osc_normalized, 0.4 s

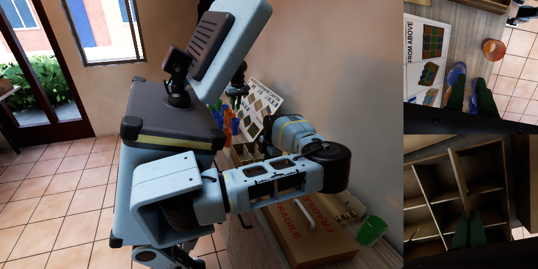R 430 30 96, 0 0 -100, -3 -100 0, 2. L 405 371 218, 0 0 -100, -100 3 0, 18. Base. Camera 33 -536 689, 16 82 -56, 98 -21 -3

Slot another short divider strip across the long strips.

[-0.001, 0.000, -0.208, 0.000, 0.000, 0.000, 1.00, 0.000, 0.000, 0.000, 0.000, 0.000, 0.000, 0.67, 0.000, 0.000, 0.000]
